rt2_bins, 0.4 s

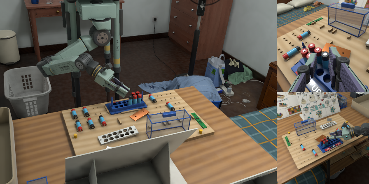R 700 7 111, 59 67 -44, 72 -69 -9, 22. Base. Camera 1818 -359 833, -79 31 -53, 34 94 4

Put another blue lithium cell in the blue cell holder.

0 143 172 143 77 201 83 207 128 128 128
